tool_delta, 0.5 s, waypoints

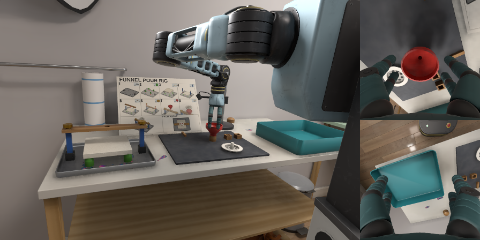R 574 49 847, 0 100 0, -100 0 -3, 112, tips 19 -66 131, 19 66 131, -19 66 131, -19 -66 131. L 168 243 889, 0 100 0, 18 1 98, 86, tips 18 51 131, 19 -51 131, -19 -51 131, -19 51 131. Base. Camera 338, 1 26 97, 100 -6 0

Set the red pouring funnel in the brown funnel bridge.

R500500500 L500500511500500500493t500494500i500505500m500506500r500494500 B500500500
